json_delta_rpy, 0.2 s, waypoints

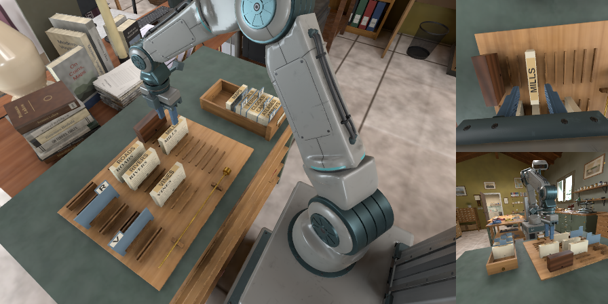R 610 -105 134, 0 0 -100, -100 1 0, 44. Base. Camera 156 260 697, 32 -50 -81, -86 -52 -2

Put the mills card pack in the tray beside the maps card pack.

{"arm": {"position": {"x": 0.0, "y": 0.0, "z": -9.1}, "rotation": {"roll": 0.1, "pitch": -0.1, "yaw": -0.1}}, "base": {"forward": 0.2, "left": -0.1, "turn_left": 0.0}}
